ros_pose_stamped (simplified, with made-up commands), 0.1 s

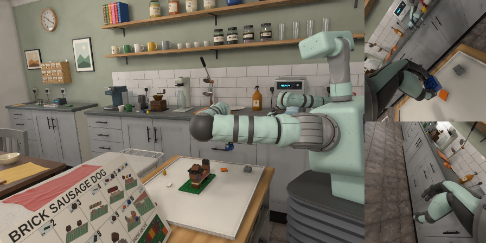R 488 -324 996, 3 1 -100, 90 -43 2, 40, tips 13 13 104, 20 66 105, 5 66 105. L 473 82 999, 1 -1 -100, -38 93 -1, 26, tips 12 -16 105, 21 -55 106, 5 -56 105. Base. Camera -249 1011 1385, 73 -65 -22, -67 -74 -6
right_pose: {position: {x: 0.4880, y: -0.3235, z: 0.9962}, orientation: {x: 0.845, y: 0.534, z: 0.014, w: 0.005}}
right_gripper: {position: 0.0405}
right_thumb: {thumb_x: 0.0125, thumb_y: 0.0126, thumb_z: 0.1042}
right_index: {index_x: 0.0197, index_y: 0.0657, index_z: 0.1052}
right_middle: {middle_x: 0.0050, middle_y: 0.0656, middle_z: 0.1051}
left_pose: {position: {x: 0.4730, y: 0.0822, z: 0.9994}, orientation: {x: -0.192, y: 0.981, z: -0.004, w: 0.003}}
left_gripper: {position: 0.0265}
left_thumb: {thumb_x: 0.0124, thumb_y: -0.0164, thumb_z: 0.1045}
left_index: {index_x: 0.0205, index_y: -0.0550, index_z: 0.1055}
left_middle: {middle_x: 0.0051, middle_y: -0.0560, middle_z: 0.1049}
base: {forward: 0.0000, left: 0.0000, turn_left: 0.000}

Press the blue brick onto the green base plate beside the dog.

right_pose: {position: {x: 0.4880, y: -0.3236, z: 0.9962}, orientation: {x: 0.845, y: 0.534, z: 0.014, w: 0.006}}
right_gripper: {position: 0.0406}
right_thumb: {thumb_x: 0.0124, thumb_y: 0.0127, thumb_z: 0.1042}
right_index: {index_x: 0.0197, index_y: 0.0661, index_z: 0.1052}
right_middle: {middle_x: 0.0049, middle_y: 0.0657, middle_z: 0.1050}
left_pose: {position: {x: 0.4836, y: 0.1354, z: 1.0105}, orientation: {x: -0.188, y: 0.982, z: 0.001, w: 0.002}}
left_gripper: {position: 0.0120}
left_thumb: {thumb_x: 0.0138, thumb_y: -0.0339, thumb_z: 0.1005}
left_index: {index_x: 0.0190, index_y: -0.0452, index_z: 0.1026}
left_middle: {middle_x: 0.0054, middle_y: -0.0490, middle_z: 0.1023}
base: {forward: 0.0000, left: -0.0002, turn_left: -0.001}
